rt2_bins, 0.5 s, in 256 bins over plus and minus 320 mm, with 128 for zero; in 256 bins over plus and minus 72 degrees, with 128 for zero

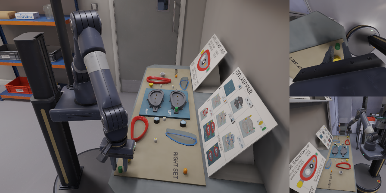R 247 -468 32, 0 0 -100, -98 20 0, 30. Base. Camera 307 -953 625, 6 85 -52, 100 -7 -1

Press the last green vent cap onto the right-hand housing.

0 128 128 126 128 128 128 237 128 128 128
